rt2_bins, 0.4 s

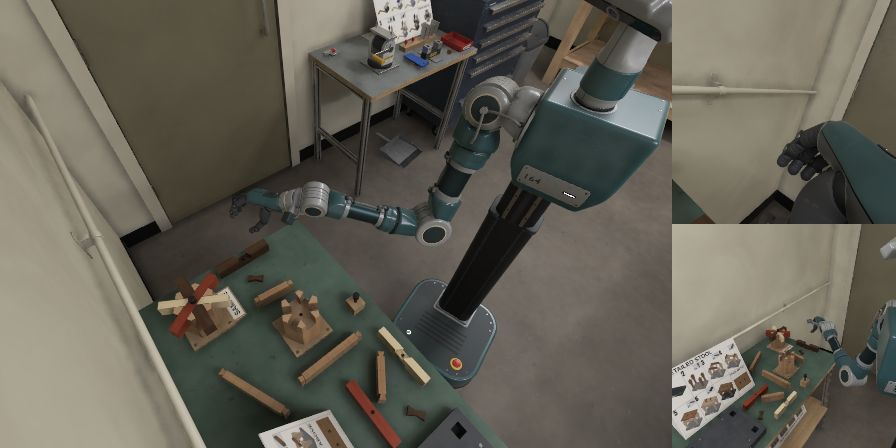R 452 -598 183, 47 -38 -80, 8 -88 47, 49, tips 15 15 124, 21 79 125, 4 79 125, -12 79 122, -28 81 109. Camera 814 -43 978, -51 -35 -79, -59 80 3

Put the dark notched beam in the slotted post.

0 114 127 92 178 121 97 125 128 128 128 128 128 128 128 128 128 128 128 128 128 128 128
